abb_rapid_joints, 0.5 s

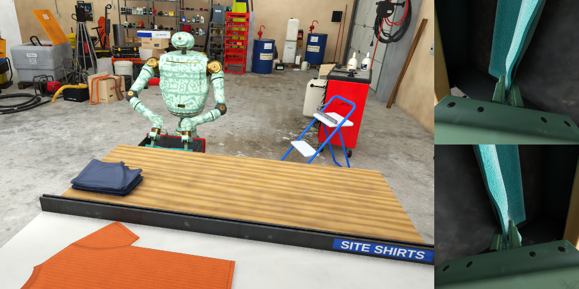R joints 55 24 -98 83 40 -76 19, 489 -131 742, 50 -10 -86, 86 -1 51, 9. L joints 34 18 -64 81 27 -82 -3, 496 122 743, 51 11 -86, -86 0 -51, 8. Torso joints 375. Base. Camera 2447 598 1697, -91 -12 -40, -15 99 3
T_ROB_R: MoveAbsJ [55.1,23.6,-97.7,83.2,40.2,-76.4,19.2], vmax, fine, tool0;
T_ROB_R: g_MoveTo 8.7;
T_ROB_L: MoveAbsJ [34.1,18.3,-64.2,80.7,27.3,-81.8,-3.1], vmax, fine, tool0;
T_ROB_L: g_MoveTo 8.0;
Set_torso [374.7];
Set_base [0.0,0.0,0.0];

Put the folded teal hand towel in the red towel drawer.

T_ROB_R: MoveAbsJ [54.7,23.8,-97.8,83.3,40.8,-76.3,18.9], vmax, fine, tool0;
T_ROB_R: g_MoveTo 4.5;
T_ROB_L: MoveAbsJ [33.4,18.3,-64.2,80.9,27.4,-82.1,-3.1], vmax, fine, tool0;
T_ROB_L: g_MoveTo 5.6;
